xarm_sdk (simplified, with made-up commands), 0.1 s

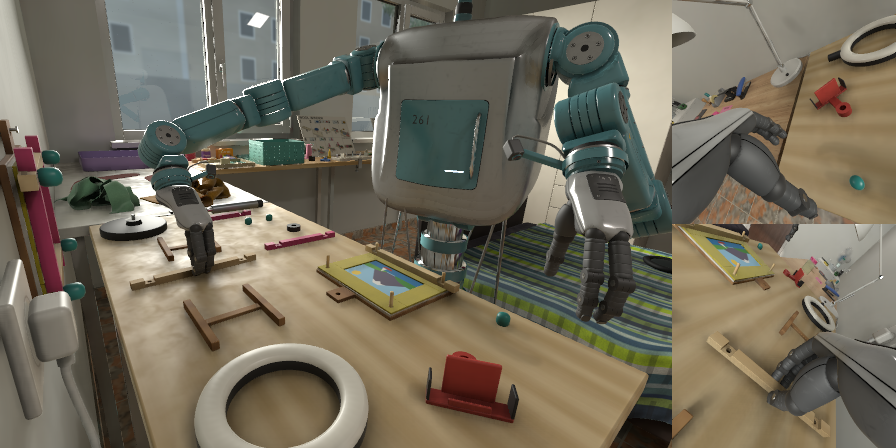R 618 -222 16, 1 0 -100, 25 97 0, 12, tips 15 32 125, 24 59 126, 6 60 125. L 449 305 88, 0 -6 -100, -88 -48 3, 90, tips 15 6 125, 24 -100 125, 6 -99 125. Base. Camera 927 299 275, -77 -56 -30, -60 80 4
right.set_servo_cartesian([618.2, -222.3, 16.4, 180.0, 0.3, 165.6])
right.set_gripper_position(109)
right.move_thumb(15.0, 32.4, 124.5)
right.move_index(23.9, 59.5, 125.7)
right.move_middle(6.3, 59.9, 125.4)
left.set_servo_cartesian([448.8, 305.2, 88.3, 178.2, -3.0, -61.5])
left.set_gripper_position(798)
left.move_thumb(14.9, 5.7, 124.6)
left.move_index(23.7, -99.7, 125.3)
left.move_middle(5.9, -99.2, 125.3)
base.move(0.0, 0.0, 0.0)

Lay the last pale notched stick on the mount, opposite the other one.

right.set_servo_cartesian([618.2, -222.3, 16.8, 180.0, 0.3, 165.6])
right.set_gripper_position(0)
right.move_thumb(16.0, 39.2, 121.7)
right.move_index(22.9, 57.6, 124.4)
right.move_middle(6.6, 58.2, 123.9)
left.set_servo_cartesian([448.8, 305.2, 88.0, 178.2, -3.0, -61.5])
left.move_thumb(14.8, 5.3, 124.4)
left.move_index(23.7, -99.7, 125.2)
left.move_middle(5.9, -99.0, 125.3)
